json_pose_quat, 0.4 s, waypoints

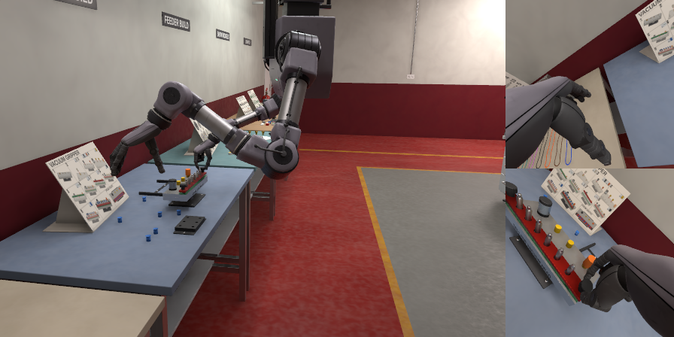R 357 -504 123, -1 0 -100, 99 12 -1, 9, tips 14 30 124, 22 64 125, 5 44 65, -12 41 57, -27 38 53. L 498 375 336, 0 0 -100, -100 0 0, 96, tips 15 12 123, 26 -105 124, 5 -106 125, -16 -106 122, -40 -102 103. Base. Camera 293 1498 615, -9 -97 -24, -100 9 1
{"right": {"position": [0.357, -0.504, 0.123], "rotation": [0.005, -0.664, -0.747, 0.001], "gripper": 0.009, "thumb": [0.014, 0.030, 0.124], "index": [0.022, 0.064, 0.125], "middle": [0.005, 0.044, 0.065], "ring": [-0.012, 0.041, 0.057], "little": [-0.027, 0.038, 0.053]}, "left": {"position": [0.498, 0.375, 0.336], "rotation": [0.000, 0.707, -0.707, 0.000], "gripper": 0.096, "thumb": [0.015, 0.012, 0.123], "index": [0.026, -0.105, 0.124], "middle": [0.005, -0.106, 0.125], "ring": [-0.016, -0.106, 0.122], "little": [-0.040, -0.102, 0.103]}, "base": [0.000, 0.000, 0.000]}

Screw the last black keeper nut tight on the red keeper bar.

{"right": {"position": [0.355, -0.504, 0.123], "rotation": [0.001, -0.893, -0.450, 0.000], "gripper": 0.000, "thumb": [0.018, 0.047, 0.119], "index": [0.020, 0.046, 0.118], "middle": [0.005, 0.045, 0.063], "ring": [-0.012, 0.042, 0.056], "little": [-0.027, 0.039, 0.051]}}
